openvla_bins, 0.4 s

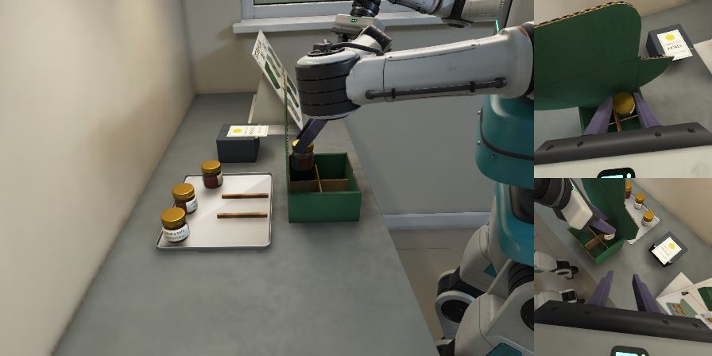R 184 -255 1008, -35 92 18, -63 -37 68, 45. L 82 -84 894, -49 69 52, 18 -51 84, 48. Base. Camera 523, -5 -86 -51

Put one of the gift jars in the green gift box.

128 128 128 128 128 128 89 129 163 149 128 128 128 76 128 128 128
